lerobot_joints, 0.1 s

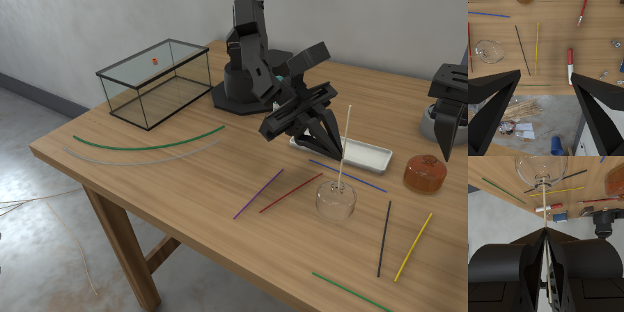R joints 37 2 133 109 36 -132, 332 -125 124, 23 87 -44, -97 26 1, 2. L joints 55 34 47 1 100 52, 348 48 186, -3 0 -100, 7 100 0, 66. Camera 751 -1 463, -61 -48 -63, -57 82 -7
{"right_j1.pos": 36.8, "right_j2.pos": 1.9, "right_j3.pos": 133.3, "right_j4.pos": 109.1, "right_j5.pos": 36.1, "right_j6.pos": -131.9, "right_grip.pos": 2, "left_j1.pos": 55.1, "left_j2.pos": 34.3, "left_j3.pos": 46.7, "left_j4.pos": 1.5, "left_j5.pos": 100.0, "left_j6.pos": 51.5, "left_grip.pos": 100}

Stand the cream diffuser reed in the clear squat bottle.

{"right_j1.pos": 36.8, "right_j2.pos": 4.5, "right_j3.pos": 134.1, "right_j4.pos": 113.5, "right_j5.pos": 37.4, "right_j6.pos": -137.4, "right_grip.pos": 0, "left_j1.pos": 55.1, "left_j2.pos": 34.3, "left_j3.pos": 46.7, "left_j4.pos": 1.5, "left_j5.pos": 100.0, "left_j6.pos": 51.5, "left_grip.pos": 100}
